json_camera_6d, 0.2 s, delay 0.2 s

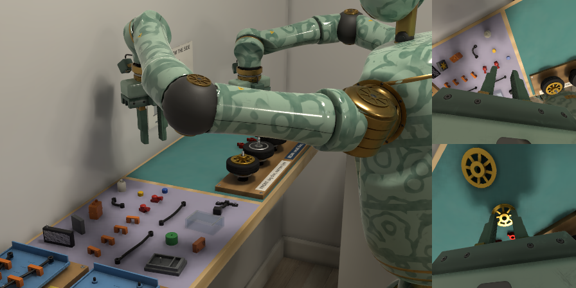R 92 -63 1665, 2 94 35, 82 -22 53, 29. L -128 -17 1238, 2 93 36, 88 -19 44, 29. Camera 558, -1 -93 -36
{"right": {"position": [0.092, -0.063, 1.665], "rotation": [-0.576, -0.280, 0.768, 0.817, -0.216, 0.534], "gripper": 0.029}, "left": {"position": [-0.128, -0.017, 1.238], "rotation": [-0.483, -0.310, 0.819, 0.876, -0.190, 0.444], "gripper": 0.029}}

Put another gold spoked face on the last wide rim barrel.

{"right": {"position": [0.092, -0.064, 1.665], "rotation": [-0.576, -0.280, 0.768, 0.817, -0.216, 0.534], "gripper": 0.010}, "left": {"position": [-0.128, -0.017, 1.238], "rotation": [-0.483, -0.310, 0.819, 0.876, -0.190, 0.444], "gripper": 0.029}}
